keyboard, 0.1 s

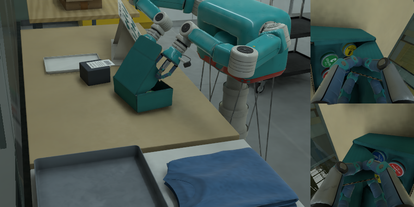R -74 692 1788, -57 70 -44, 79 34 -51, 2, tips 0 -7 122, 8 0 122, 0 9 121, -10 0 122. L 25 681 1604, -60 76 -25, 1 -31 -95, 3, tips 0 7 122, 8 0 123, 0 -9 122, -10 0 122. Base. Camera 1629, 1 45 89, 100 -2 0

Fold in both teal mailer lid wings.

R> d3 f8 w2 k1 q1 j3 x2 middle 0 1 1 L> d4 f7 w3 k1 j3 x3 ring -1 1 1
